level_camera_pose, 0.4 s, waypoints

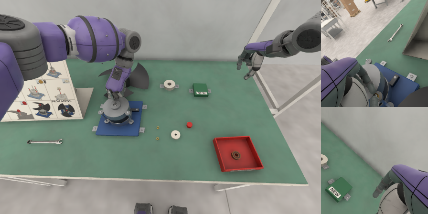R 304 335 394, 0 100 0, -15 0 99, 22, tips 15 21 124, 15 73 126, 7 43 74, -10 40 66. L -174 447 373, -2 100 7, 44 -5 89, 1, tips 18 -34 106, 19 -55 107, 6 -45 62, -10 -43 55. Base. Head 4 55. Camera 537, 0 82 57, 100 0 0
R576584349500600500485500599022t500500500i500500500m500500500r500500500 L457612343498600507544495589001t500500500i500500500m500500500r500500500 B500500500 E500500

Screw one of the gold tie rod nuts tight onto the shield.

Ri500499500m500501499 L457612344495600505503495600006t500503501i499493500m500501506r500501505
